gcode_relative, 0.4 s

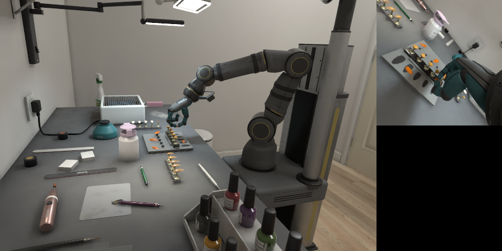R 394 -40 794, 3 1 -100, 100 7 3, 0, tips 14 30 91, 15 47 92, 5 37 57. Base. Camera 611 813 1093, -28 -91 -31, -96 28 4

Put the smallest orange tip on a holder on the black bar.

G91 G1 X2.6 Y-1.1 Z1.1 A0.1 B0.5 C-7.3 S0.0
